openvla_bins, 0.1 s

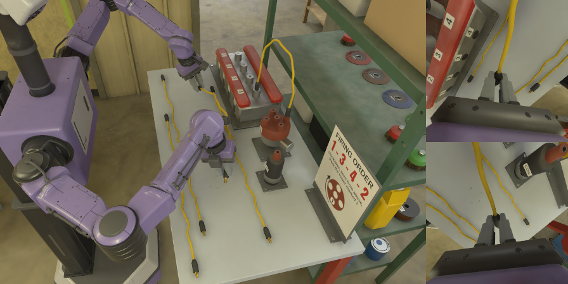R 38 86 999, 26 62 74, 94 -1 -33, 15. L -57 -217 1283, 26 62 74, -78 59 -22, 15. Base. Camera 935, 1 -68 -73

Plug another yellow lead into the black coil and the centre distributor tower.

130 123 125 138 136 129 0 132 128 120 120 130 116 0 128 128 128
